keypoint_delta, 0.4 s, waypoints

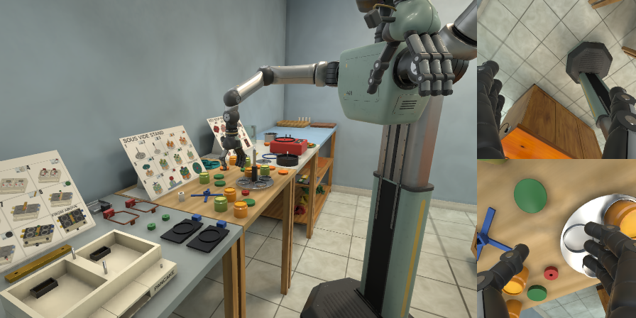R -37 361 1179, 0 100 1, 79 0 61, 67, tips 0 -43 145, 23 41 147, 0 41 147, -23 41 147. L 316 5 521, 0 100 0, -22 0 97, 126, tips 0 76 145, 23 -74 147, 0 -74 147, -23 -74 147. Base. Camera 466, -1 27 96, 100 2 0

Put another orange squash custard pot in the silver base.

R495518336501500505502501488t500500500i500500500m500500500r500500500 L502500498500500500500500500
